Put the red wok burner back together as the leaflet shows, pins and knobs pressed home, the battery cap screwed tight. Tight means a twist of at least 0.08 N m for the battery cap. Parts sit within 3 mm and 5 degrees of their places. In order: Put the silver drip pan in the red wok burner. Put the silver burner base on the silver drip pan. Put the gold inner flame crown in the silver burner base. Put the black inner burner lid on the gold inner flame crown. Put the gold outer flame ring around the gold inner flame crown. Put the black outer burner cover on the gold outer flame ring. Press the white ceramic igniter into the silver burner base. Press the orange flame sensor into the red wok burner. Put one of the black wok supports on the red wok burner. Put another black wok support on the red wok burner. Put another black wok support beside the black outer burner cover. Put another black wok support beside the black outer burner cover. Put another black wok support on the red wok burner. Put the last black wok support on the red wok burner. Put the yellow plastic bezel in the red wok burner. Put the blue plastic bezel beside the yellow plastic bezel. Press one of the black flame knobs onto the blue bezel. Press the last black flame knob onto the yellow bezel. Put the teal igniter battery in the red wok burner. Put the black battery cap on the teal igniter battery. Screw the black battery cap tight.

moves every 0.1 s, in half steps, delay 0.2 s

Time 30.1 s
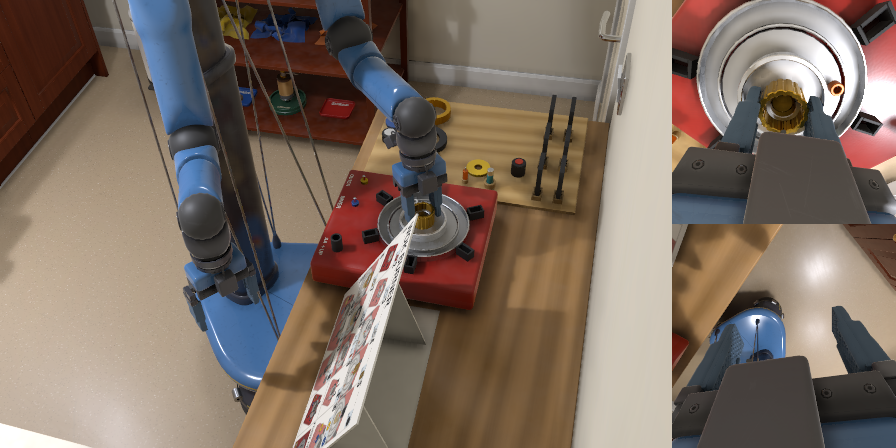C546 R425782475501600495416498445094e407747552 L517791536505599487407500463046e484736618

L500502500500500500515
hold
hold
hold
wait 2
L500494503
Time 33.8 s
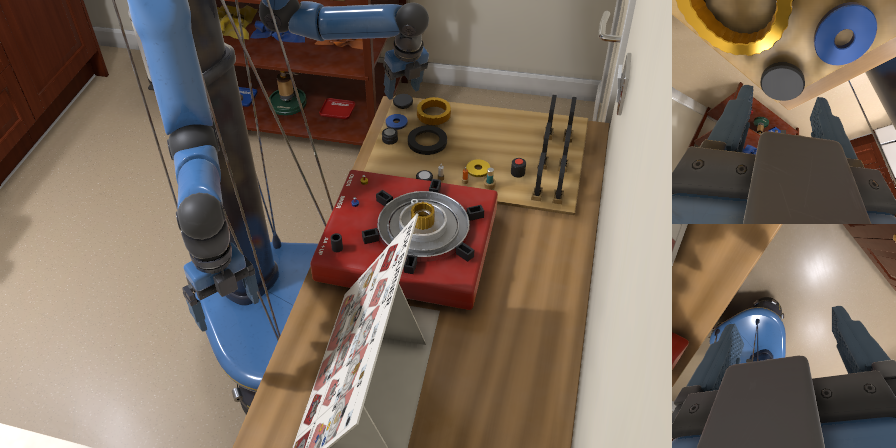C546 R424782475501600495416498445094e407747552 L513804659487597520408496460061e443748671

L502520499
hold
hold
L500500500
L500500500499500498460
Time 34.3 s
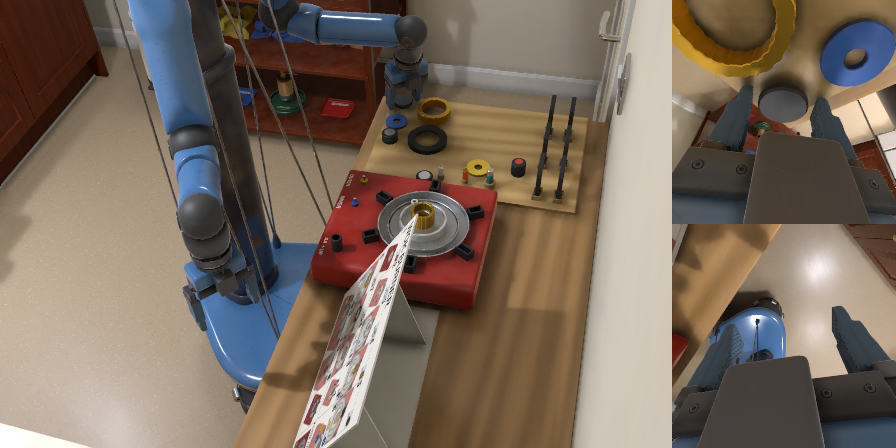C546 R424782475501600495416498445094e407747552 L513811659491598519408499460061e443748671

L500500500499500498460
L500500500500500500460
hold
L500500500500500500460
L500500500500500500490
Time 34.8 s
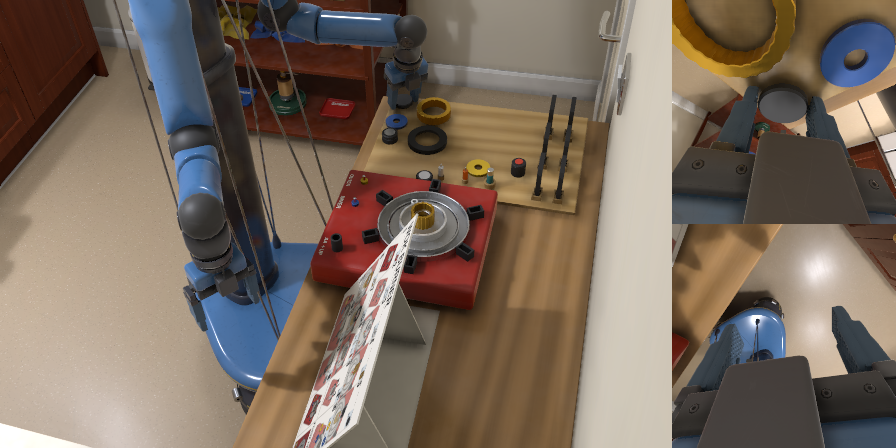C546 R425782475501600495416498445094e407747552 L513811658491598519408500460049e442747671

L500494497500500500490
L499470483500500500490
L501442463500502497500
L505424437497502490500
L508416414489502480500
L509414406484502477500
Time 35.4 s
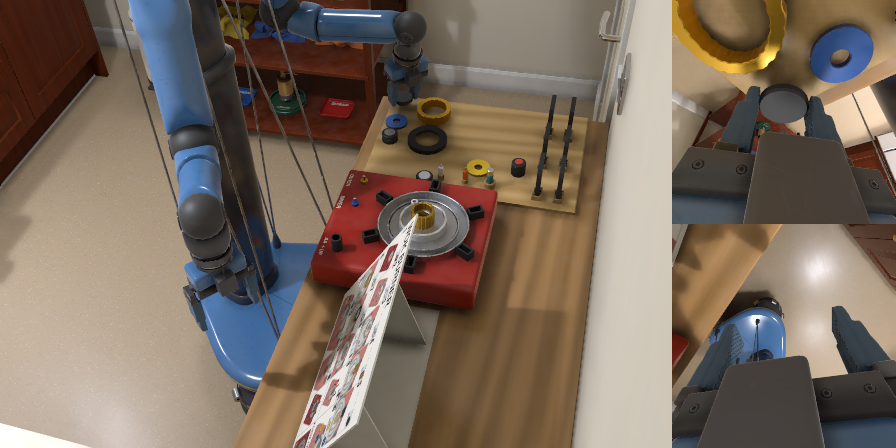C546 R425782475501600495416498445094e407747552 L513804654492598519408501461048e444748673

L507414404480502478500
L508418398475502479500
L508426393474502480500
L507444384476502489500
L505462375479502496500
